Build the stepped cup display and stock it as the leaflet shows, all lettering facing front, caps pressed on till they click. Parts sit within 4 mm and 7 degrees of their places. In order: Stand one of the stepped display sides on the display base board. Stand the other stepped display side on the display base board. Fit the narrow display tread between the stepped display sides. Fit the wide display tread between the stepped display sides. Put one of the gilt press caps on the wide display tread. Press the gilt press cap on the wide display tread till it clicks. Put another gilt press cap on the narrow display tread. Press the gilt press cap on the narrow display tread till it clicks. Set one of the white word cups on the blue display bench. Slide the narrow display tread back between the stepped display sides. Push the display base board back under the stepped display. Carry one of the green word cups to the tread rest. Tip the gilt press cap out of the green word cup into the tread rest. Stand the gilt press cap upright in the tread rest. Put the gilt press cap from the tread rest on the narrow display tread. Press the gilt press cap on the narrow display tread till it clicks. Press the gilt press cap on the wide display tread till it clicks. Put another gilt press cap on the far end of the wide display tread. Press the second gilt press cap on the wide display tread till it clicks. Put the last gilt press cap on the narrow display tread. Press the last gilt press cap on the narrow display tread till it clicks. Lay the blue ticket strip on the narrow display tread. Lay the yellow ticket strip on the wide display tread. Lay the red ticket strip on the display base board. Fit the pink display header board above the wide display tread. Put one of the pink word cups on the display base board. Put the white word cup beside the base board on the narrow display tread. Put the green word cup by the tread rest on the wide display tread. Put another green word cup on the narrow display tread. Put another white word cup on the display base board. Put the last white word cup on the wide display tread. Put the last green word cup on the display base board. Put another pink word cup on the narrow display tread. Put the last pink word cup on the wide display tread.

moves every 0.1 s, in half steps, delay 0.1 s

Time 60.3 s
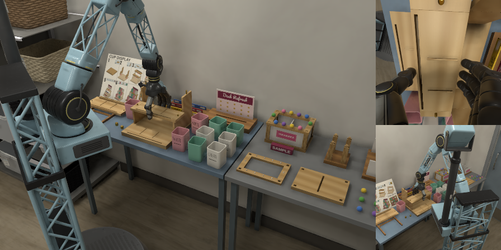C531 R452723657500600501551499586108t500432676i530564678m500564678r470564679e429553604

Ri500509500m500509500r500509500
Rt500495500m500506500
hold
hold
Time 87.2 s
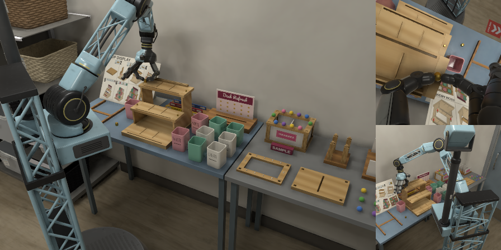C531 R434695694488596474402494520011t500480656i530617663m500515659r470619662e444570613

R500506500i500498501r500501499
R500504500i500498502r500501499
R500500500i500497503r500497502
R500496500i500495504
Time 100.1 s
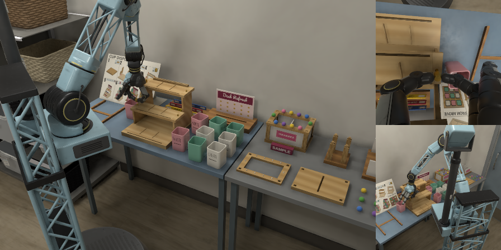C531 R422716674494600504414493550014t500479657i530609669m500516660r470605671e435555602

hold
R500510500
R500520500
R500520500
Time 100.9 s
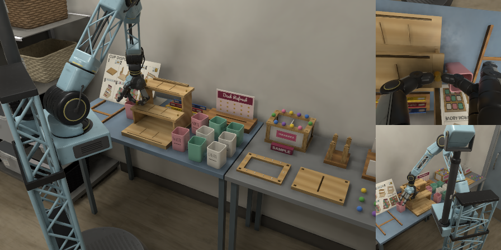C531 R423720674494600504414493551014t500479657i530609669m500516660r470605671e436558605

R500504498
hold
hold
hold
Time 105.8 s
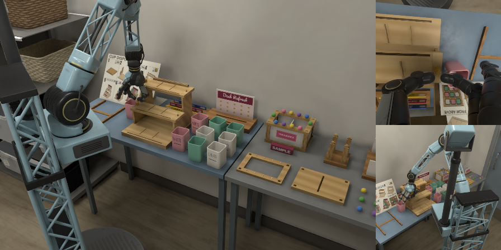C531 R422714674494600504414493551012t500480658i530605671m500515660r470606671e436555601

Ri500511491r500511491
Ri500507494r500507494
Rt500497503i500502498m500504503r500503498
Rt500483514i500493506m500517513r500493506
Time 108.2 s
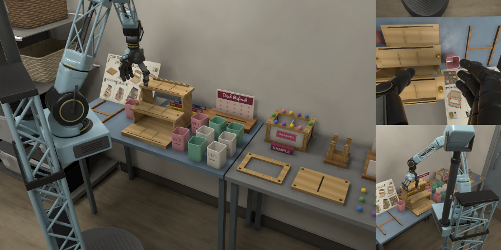C531 R428681673495600504421494561096t500434676i530554678m500554678r470554678e425539579

R583478474498530500500t500510500i500488500m500488500r500488500
R584486476500532498500t500511500i500489500m500489500r500488500
R584490476500532498500t500510500i500488500m500488500r500488500
R586496476498530498500t500510500i500488500m500488500r500488500
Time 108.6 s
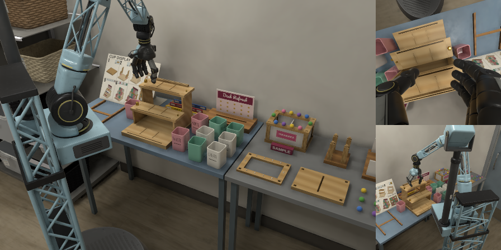C531 R443676668496600505435494576075t500443676i530542678m500542678r470542678e426538575

R587500474498530498500t500511500i500488500m500488500r500488500
R586504476498530500500t500512500i500488500m500488500r500488500
R583506474498530500500t500512500i500495500m500495500r500495500
R586506476498532498500t500512500i500495500m500495500r500495500
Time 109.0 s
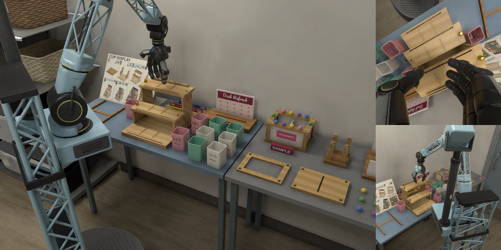C531 R461676663497600504454495588049t500455676i530528678m500528678r470528678e429540573

R586508476500532498500t500512500m500498500
R586508476500530498500t500512500
R585510474498530498500t500503499i500497499m500498499r500498499
R584512476498530498500t500509497i500494498m500494498r500494498
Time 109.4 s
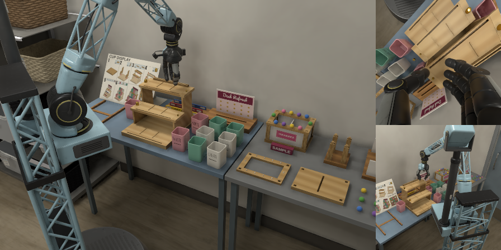C531 R479678658498600504475496597031t500469676i530523678m500523678r470523678e435542573

R584512476498532498500t500502500i500501500m500499500r500500501
R583512474498532498500t500501500i500501500r500501500
R583514474500530498500t500506499i500498500m500498500r500498500
R584518476500530498500t500499501i500501501m500502501r500501501
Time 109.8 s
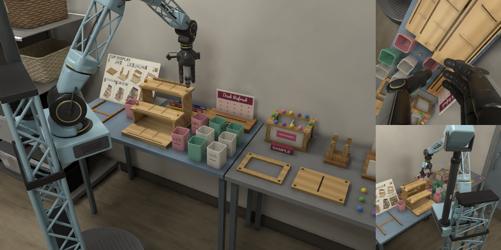C531 R499680653499600503500497600025t500473675i530522677m500521678r470522678e443547575

R583520474498530498500t500500501m500501500r500501500
R582524477498532498500t500499501m500503500
R578532477500532500500
R576540477500530500500i500501500m500501500r500501500
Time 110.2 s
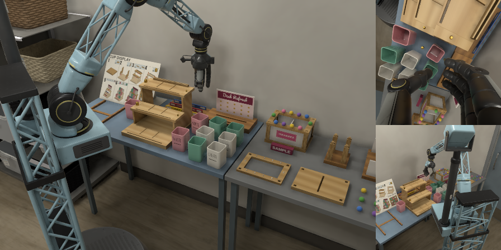C531 R514684648500600502520498598025t500474676i530522678m500522678r470522678e449552576

R574546478498530498500
R564554483498530498500
R555562486500530498500
R546568485500530498500e540544515
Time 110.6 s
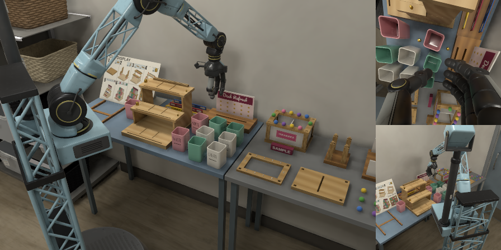C531 R530695644499600500544500590025t500474676i530523678m500523678r470523678e461563580

R537572489500530498500
R525568492500526498500
R514562496500522500500
R504552497500516500500
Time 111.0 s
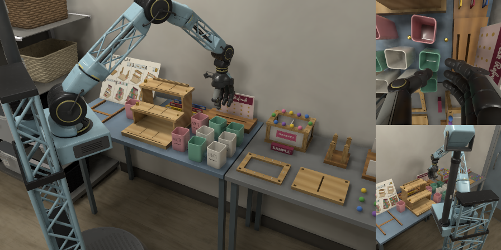C531 R538710642500600500561500579025t500474676i530523678m500523678r470523678e468572584

R502544500
R498532502
R498520500
R500510498
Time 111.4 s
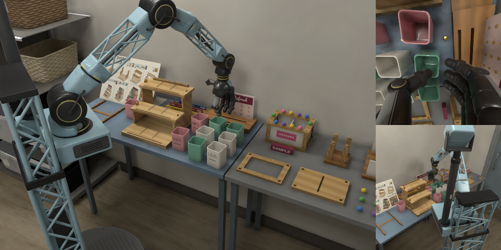C531 R538718642499600500565501576025t500474676i530523678m500523678r470523678e470575586

hold
hold
hold
R500520498t500503500i500496500m500497500r500498500
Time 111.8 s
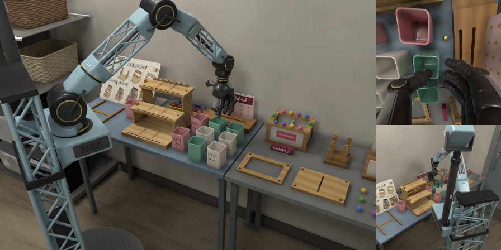C531 R538719642500600500565500576025t500474676i530523678m500523678r470523678e470576586

R498540498500502498500t500504500i500495500m500496500r500496500
R498548500t500504500i500495500m500496500
R500538500t500504500i500494499m500496500r500496500
R500526498t500504500i500494499m500496500r500496500
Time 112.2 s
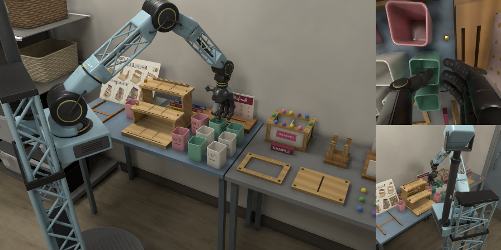C531 R538727642500600500566500575018t500478676i530518678m500519678r470519678e472579588

R500516498t500504500i500495500m500496500r500496500
Rt500504500i500496500m500495500r500496500
Rt500504500i500496500m500495500r500496500
Rt500504500i500499500m500495500r500496500
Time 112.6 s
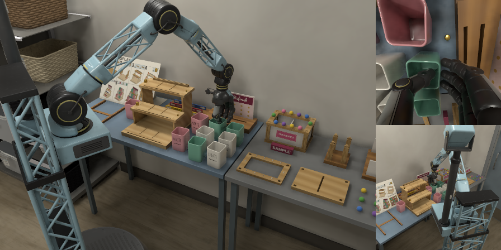C531 R538730641501600500566500575009t500482676i530513678m500514678r470515678e473581589

Rt500504500i500501500m500495500r500496500
Rt500504500i500501500m500495500r500496500
Rt500504500m500501500r500495500
Rt500504498i500497499m500497498r500498499
Rt500513494i500492497m500492496r500494497
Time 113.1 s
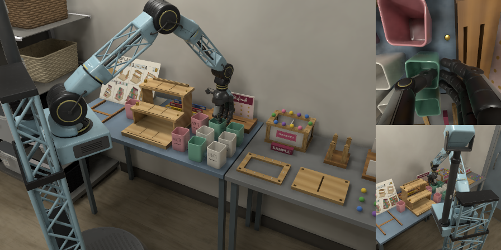C531 R538729641501600500566500575002t500486676i530513678m500511679r470511678e473581589

Rt500521488i500488495m500486494r500489494
Rt500522488i500488495m500486494r500488494
R500496500t500522488r500488495
R497486494498500502500
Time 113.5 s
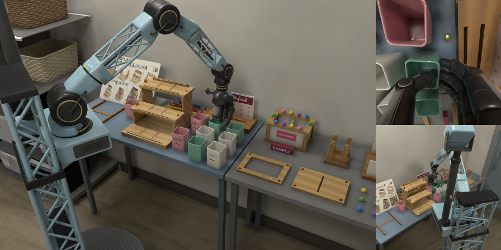C531 R538730641501600500566500575000t500488675i530510677m500510677r470510677e473581589

R492474485
R486478472495500505500
R483492464493500507500
R490508471
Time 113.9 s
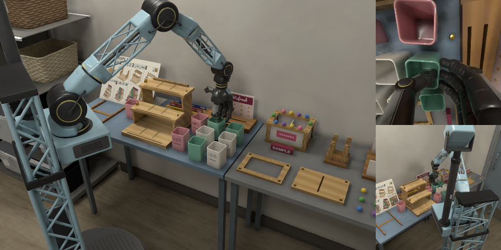C531 R536726637498600498566503575000t500488675i530510677m500510677r470510677e472578587

R494518485496500503500
R495516495
R498512500
hold
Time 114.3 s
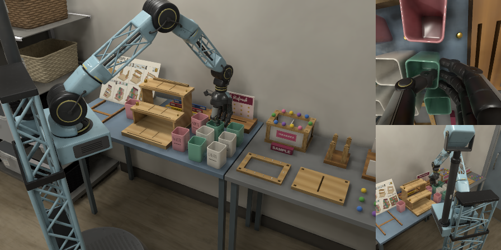C531 R535730634497600496566505575000t500488675i530510677m500510677r470510677e473579587

hold
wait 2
Rt500511495i500494498m500493498r500494498
Rt500501500i500499500m500499500r500499500
Rt500499500i500501500m500501500r500501500
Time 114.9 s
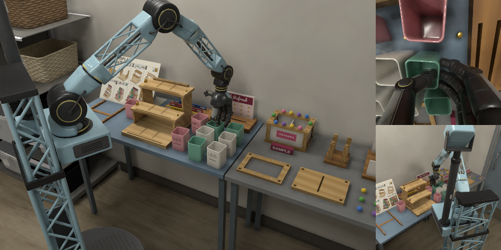C531 R535730634497600496566505575000t500488675i530510677m500510677r470510677e473580587

R500500500
Rt500500499i500501500m500501500r500501500
Rt500500499i500502500m500502500r500502500
Rt500496499i500505500m500506500r500505500
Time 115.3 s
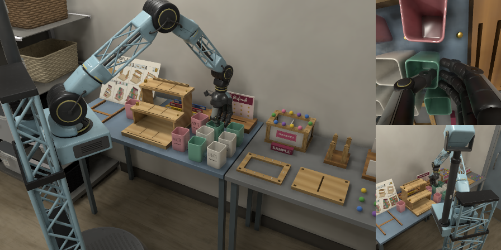C531 R535730634497600495566506575003t500485675i530511677m500511678r470511677e473580587

Rt500490500i500509500m500510500r500510500
Rt500488500i500509500m500510500r500510500
Rt500493501i500507501
Rt500499501i500503501m500502501r500502501
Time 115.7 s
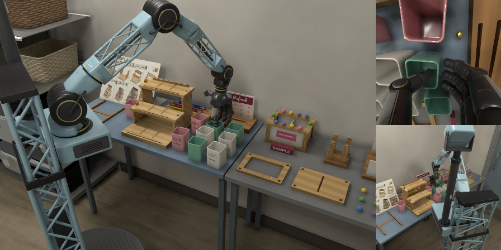C531 R535730634497600495566506575021t500476675i530520677m500521678r470520677e473580587

R500484500
R500462500m500499500
R500452500500504500500
R500460500500510500500
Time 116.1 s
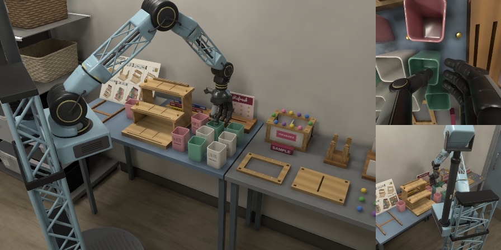C531 R535725634497600496566506575022t500476676i530522678m500521678r470521678e471578587

R500466498500520500500
R499462496502530500500
R497456490502536500500
R496454488500536500500
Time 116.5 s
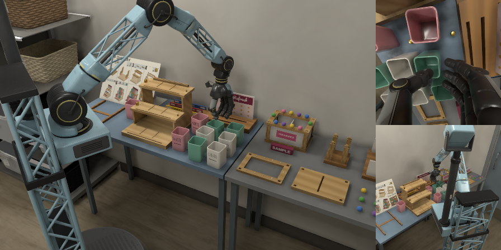C531 R534716633496600497580505560021t500477676i530522678m500521678r470521678e466571585

R494456485500536500500
R489458481500538498500
R486462474500538498500
R486466470500538500500
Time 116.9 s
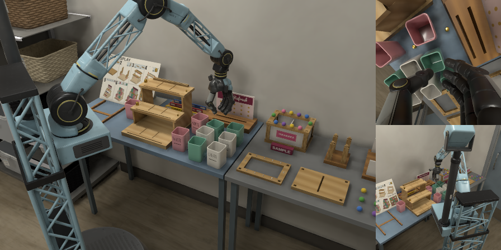C531 R532707629497600498593503536021t500477676i530522678m500521678r470521678e460564584

R485472466500538500500
R485474462500538500500
R481480462500536498500
R482484460500536498500
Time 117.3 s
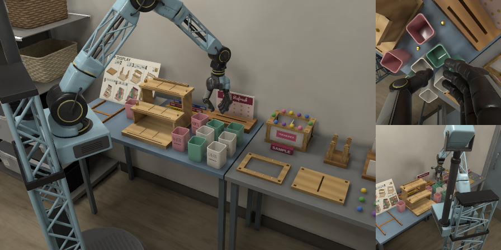C531 R529702622497600500600503509021t500477676i530522678m500521678r470521678e454557581

R482490460500538500500
R480494456500538500500
R480504458500538498500
R480512458500538498500
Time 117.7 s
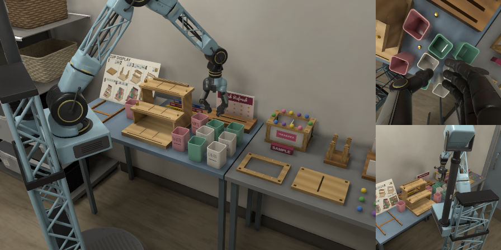C531 R525700614498600501599502485021t500477676i530522678m500521678r470521678e450554579

R483524466500538500500
R488532471498536500500
R491540481498536498500
R494544489498536498500
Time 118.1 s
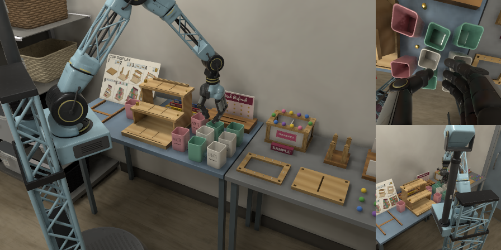C531 R522706607499600500591501458021t500477676i530522678m500521678r470521678e449553580

R495540493500534498500
R497534496500528498500
R500530498500516500500
R500532500500506500500
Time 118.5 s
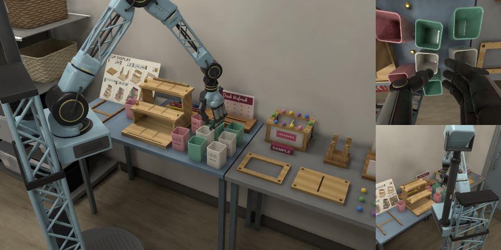C531 R522714606500600500579500439021t500477676i530522678m500521678r470521678e451556584

R500530500
R500518500
R498508500
hold
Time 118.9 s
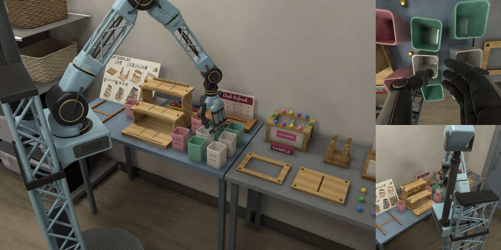C531 R522719606500600500578500438021t500477676i530522678m500521678r470521678e454559586

hold
hold
R498520500t500502500i500497500m500498500r500497500
R498540500t500505500i500495500m500495500r500494500
R498548500i500495500
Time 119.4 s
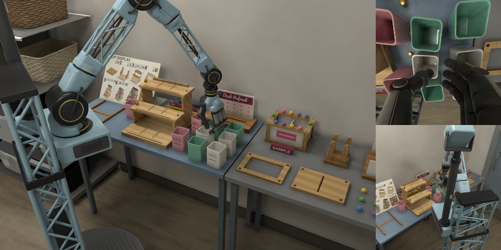C531 R521720606500600500579500438020t500477676i530521678m500521678r470521678e454560586

R498538500t500505500i500495500m500495500r500494500
R498526498500500498500t500505500i500495500m500495500r500494500
R500514500t500505500i500495500m500495500r500494500
R500506500t500505500i500495500m500495500r500494500
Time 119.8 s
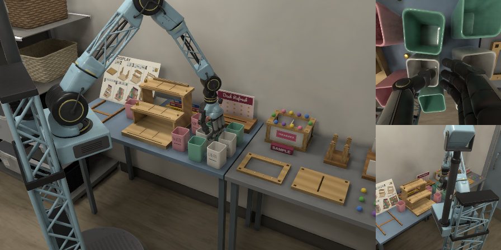C531 R521729606500600500578500438008t500483676i530515678m500514678r470513679e459565589

Rt500505500i500495500m500495500r500495500
Rt500499500i500494500m500495500r500499499
Rt500505498i500498499m500498499r500496498
Rt500514493i500494497m500494497r500491496
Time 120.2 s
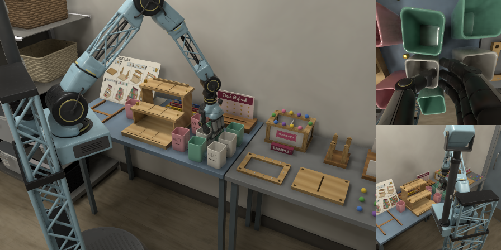C531 R521729606501600500579500438002t500485676i530510679m500510679r470510679e459565589

Rt500524488i500490495m500490495r500487495
Rt500525487i500488495m500489495r500486494
Ri500488495m500489495r500486494
R500496500m500488495
R500482500e494488489
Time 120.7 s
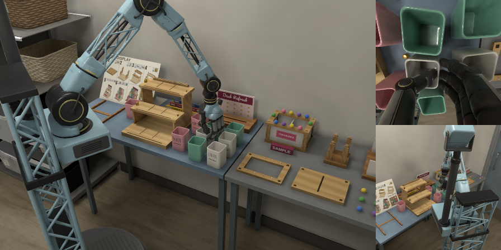C531 R521730606501600500579500438000t500487675i530510678m500509678r470508678e459565589

R500460500i500488494
R496430501500496502500
R492404503500494502500
R484390504500492502500
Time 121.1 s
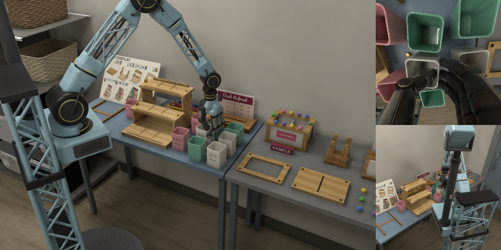C531 R521720606500600500580500439000t500487675i530509678m500509678r470508678e452557585

R477388507500492502500
R461394511500494502500
R446402516500494502500
R424420523500492502500
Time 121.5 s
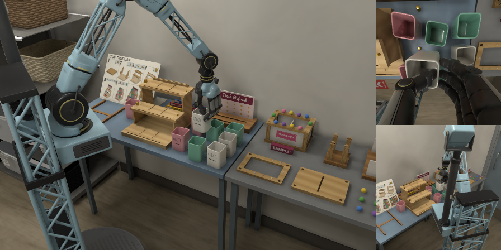C531 R516700608500600500582500443000t500487675i530510678m500509678r470508678e441548581

R411440527501492504500
R399468532501492504500
R394490533501492504500
R390508534500494502500
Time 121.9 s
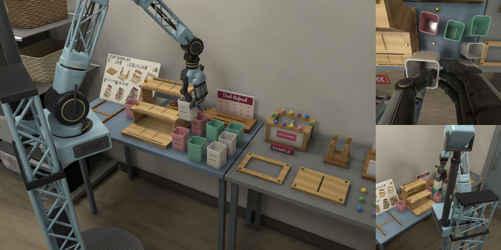C531 R495687614499600501586501449000t500487675i530510677m500509678r470508678e421537575

R392516533500494502500
R394520535501492504500
R394522537503492504500
R397522541502492502500
